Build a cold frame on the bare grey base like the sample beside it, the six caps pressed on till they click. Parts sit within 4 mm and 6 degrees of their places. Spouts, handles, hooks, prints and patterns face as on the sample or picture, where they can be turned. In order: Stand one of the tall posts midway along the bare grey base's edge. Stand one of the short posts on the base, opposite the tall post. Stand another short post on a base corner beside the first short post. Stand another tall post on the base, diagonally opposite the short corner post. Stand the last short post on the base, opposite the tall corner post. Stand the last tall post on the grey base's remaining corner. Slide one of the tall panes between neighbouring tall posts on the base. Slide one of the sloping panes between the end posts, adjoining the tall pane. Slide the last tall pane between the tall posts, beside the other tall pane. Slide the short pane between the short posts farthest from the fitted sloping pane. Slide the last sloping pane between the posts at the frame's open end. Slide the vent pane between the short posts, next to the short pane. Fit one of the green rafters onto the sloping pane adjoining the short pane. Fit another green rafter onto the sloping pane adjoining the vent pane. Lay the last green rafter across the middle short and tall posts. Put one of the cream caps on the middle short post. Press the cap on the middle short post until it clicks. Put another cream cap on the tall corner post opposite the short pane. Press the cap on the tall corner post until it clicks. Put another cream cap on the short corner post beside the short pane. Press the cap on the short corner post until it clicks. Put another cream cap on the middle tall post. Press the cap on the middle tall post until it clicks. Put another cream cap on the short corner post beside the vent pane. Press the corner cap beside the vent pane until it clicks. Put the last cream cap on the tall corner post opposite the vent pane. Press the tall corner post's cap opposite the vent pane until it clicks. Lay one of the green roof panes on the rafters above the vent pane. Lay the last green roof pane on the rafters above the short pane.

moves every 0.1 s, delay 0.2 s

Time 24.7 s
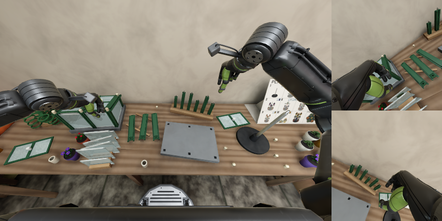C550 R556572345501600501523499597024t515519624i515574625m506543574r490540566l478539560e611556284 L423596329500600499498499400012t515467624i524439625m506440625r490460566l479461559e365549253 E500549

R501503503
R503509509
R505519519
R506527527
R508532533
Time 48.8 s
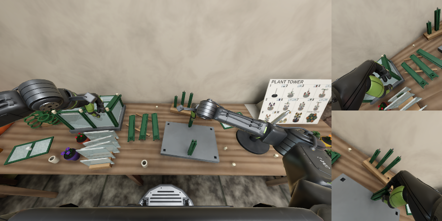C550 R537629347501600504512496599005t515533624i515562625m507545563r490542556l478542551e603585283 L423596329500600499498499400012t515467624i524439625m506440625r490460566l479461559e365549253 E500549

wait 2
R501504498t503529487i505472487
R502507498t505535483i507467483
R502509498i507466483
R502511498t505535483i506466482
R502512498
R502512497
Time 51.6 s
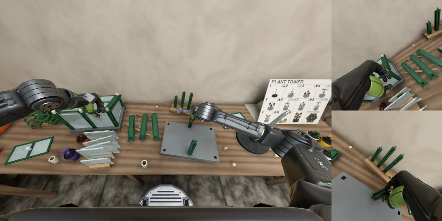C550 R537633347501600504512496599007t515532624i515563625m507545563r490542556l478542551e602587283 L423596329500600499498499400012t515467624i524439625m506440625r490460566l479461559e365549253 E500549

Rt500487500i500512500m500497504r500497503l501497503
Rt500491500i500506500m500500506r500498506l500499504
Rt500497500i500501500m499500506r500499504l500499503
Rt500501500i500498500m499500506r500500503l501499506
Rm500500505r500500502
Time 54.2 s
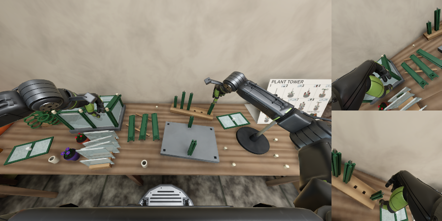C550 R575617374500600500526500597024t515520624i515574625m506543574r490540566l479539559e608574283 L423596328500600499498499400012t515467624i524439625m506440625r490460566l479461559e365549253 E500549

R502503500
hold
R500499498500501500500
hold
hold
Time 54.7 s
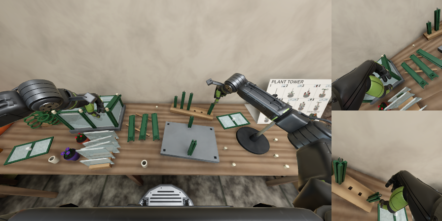C550 R577620375501600500527499596024t515520624i515574625m506543574r490540566l479539559e608575283 L423596328500600499498499400012t515467624i524439625m506440625r490460566l479461559e365549253 E500549

hold
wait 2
R499503499500502500500
R498508498500504500500
R498515497500504500500
R499519498
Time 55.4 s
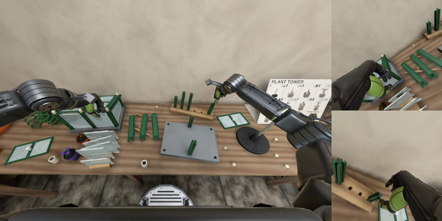C550 R576621375501600500530500595024t515520624i515574625m506543574r490540566l479539559e607576283 L423596328500600499498499400012t515467624i524439625m506440625r490460566l479461559e365549253 E500549

R500518499500501500500
R501516499
R500512499
R500508499e500501500
R501504499e500499501
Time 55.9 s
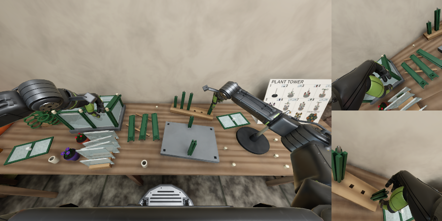C550 R576631374501600500532500595024t515520624i515574625m506543574r490540566l479539559e606580283 L423596328500600499498499400012t515467624i524439625m506440625r490460566l479461559e365549253 E500549

hold
R500499499
hold
hold
hold
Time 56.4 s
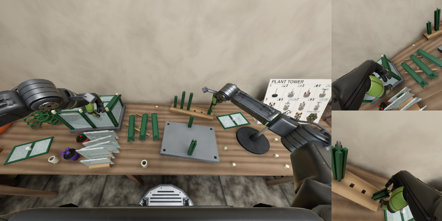C550 R576632374501600500532500595024t515520624i515574625m506543574r490540566l479539559e606579283 L423596328500600499498499400012t515467624i524439625m506440625r490460566l479461559e365549253 E500549

Rt500506500i499495500
hold
Ri500495500
Rt500505500i500494500
Rt500504500i500494500
Rt500504500i500494500
Rt500505500i501494500
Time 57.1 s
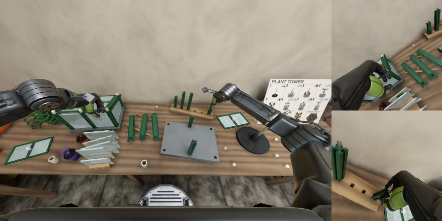C550 R576632374501600500532500595013t515527624i515567626m506543574r490540566l479539559e606579283 L423596328500600499498499400012t515467624i524439625m506440625r490460566l479461559e365549253 E500549

Ri501494500
Rt500505500i501494500
Rt501507498i501493498
Rt501514495i502486494m500500497r500500498l500500498
Rt502521492i503480491r500500497
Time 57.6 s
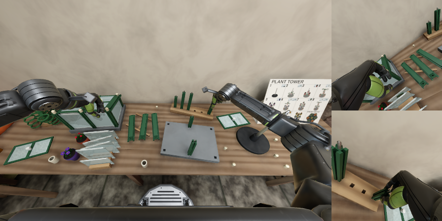C550 R576632374501600500532500595007t515530625i516561626m506543574r490540566l479539559e606579283 L423596328500600499498499400012t515467624i524439625m506440625r490460566l479461559e365549253 E500549

Rt502520493i503481492m500500497l501500497
Rt502521493m500500497r500500497l501501497
Rm500500497r500500497
Rm500500497l500500498
Rm500500497r500500497l500500498
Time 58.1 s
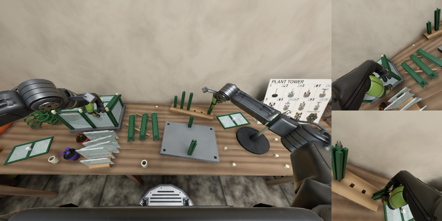C550 R576632374501600500532500595005t515531624i516560625m506544570r491540561l479540555e606579283 L423596328500600499498499400012t515467624i524439625m506440625r490460566l479461559e365549253 E500549

R501496499
R501491499m500500497r500501497l500501498
R500486499
R500483499m500500497l500501498
R500481496m500501498r499501499
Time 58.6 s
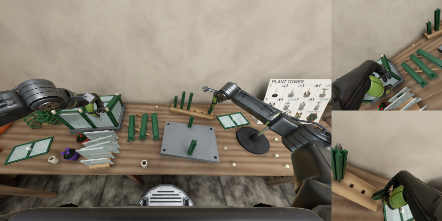C550 R576629374501600500532500595005t515531624i516560625m506544565r491540558l479540553e606578283 L423596328500600499498499400012t515467624i524439625m506440625r490460566l479461559e365549253 E500549

R499480490500498500500
R497482479500496500500
R495485466501494500500m500501499r500502499l500501499
R494490457500493500500
R494494454500492500500e522490473
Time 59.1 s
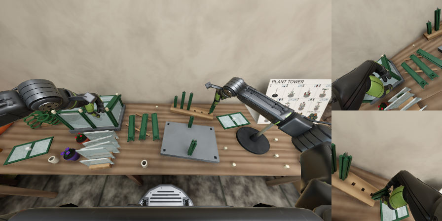C550 R574620366501600501527499596006t515531624i516560625m506545563r490542556l478541551e613575277 L423596328500600499498499400012t515467624i524439625m506440625r490460566l479461559e365549252 E500549

R494499456500492500500
R494504460499493500500
R495508470499495500500
R498509483
R499507493
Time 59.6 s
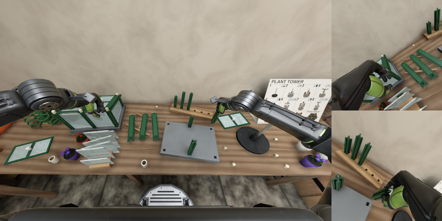C550 R571621344501600501514499599006t515531624i516560625m506545563r490543556l478542551e622572264 L423596329500600499498499400012t515467624i524439625m506440625r490460566l479461559e365549253 E500549

R499503498499499501500
R500500499
R501499499500500500500
hold
hold
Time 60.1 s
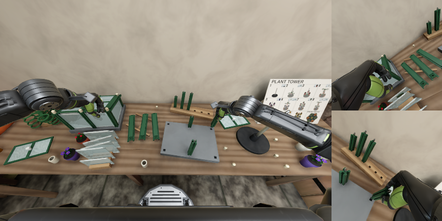C550 R571623343500600500513500599006t515531624i516560625m506545563r490543556l478542551e622572262 L423596329500600499498499400012t515467624i524439625m506440625r490460566l479461559e365549253 E500549

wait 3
R500502499500501500500
R500505498500502500500
R501508498500502500500
R501509498500502500500
R500507498
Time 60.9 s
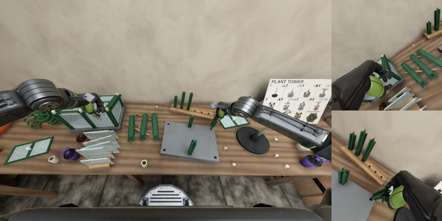C550 R571625342500600500515500599006t515531624i516560625m506545563r490543556l478542551e622573263 L423596329500600499498499400012t515467624i524439625m506440625r490460566l479461559e365549253 E500549

R500505499
R501505499
R500504499
R500502499t503520493i503482493
hold
